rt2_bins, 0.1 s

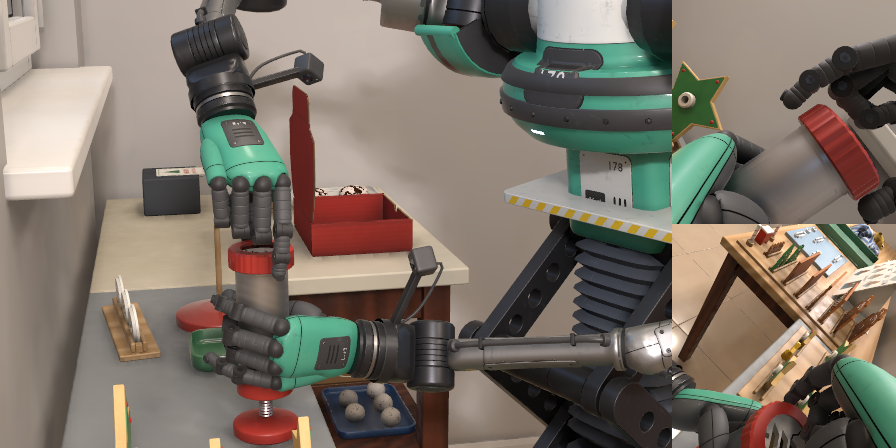R 486 -34 188, -1 -2 -100, 19 98 -2, 49, tips 15 3 124, 15 91 126, 6 44 73, -10 40 62, -22 40 57. L 513 -70 128, 54 -82 19, -82 -56 -10, 5, tips 22 -26 126, 25 -56 122, 6 -37 103, -10 -35 100, -28 -75 110. Camera 967 813 453, -54 -81 -24, -83 56 -1

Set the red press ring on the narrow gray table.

0 128 128 129 129 129 103 124 128 128 128 128 128 128 128 128 128 128 128 128 128 128 128 128 128 128 128 128 128 255 128 128 128 128 128 128 128 128 128 128 128 128 128 128 128
